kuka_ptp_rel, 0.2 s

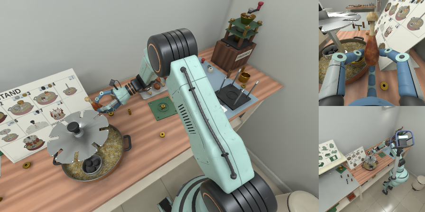R joints 6 47 93 79 80 -24, 530 185 130, 3 97 -26, 85 -16 -51, 36, tips 0 -26 146, 23 13 146, -23 13 146. Torso joints 286. Base. Head -32 52. Camera 36 170 670, 52 -33 -79, -53 -85 0

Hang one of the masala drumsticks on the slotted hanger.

PTP_REL {A1 -1.32, A2 0.44, A3 0.59, A4 1.24, A5 0.46, A6 -2.11}
GRIP(21.6)
